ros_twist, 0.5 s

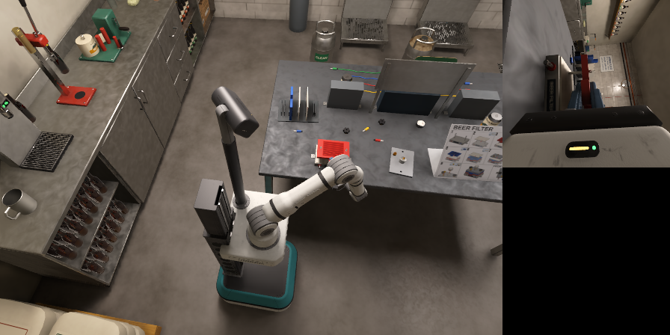R 361 448 83, -62 79 0, 0 0 100, 14. Base. Camera 181 -501 1493, -14 51 -85, 98 17 -6

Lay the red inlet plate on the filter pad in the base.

twist: {linear: {x: 0.000, y: 0.000, z: -0.040}, angular: {x: -0.16, y: 0.00, z: 0.00}}
gripper: {position: 0.000}
cmd_vel: {linear: {x: 0.000, y: 0.000}, angular: {z: 0.000}}
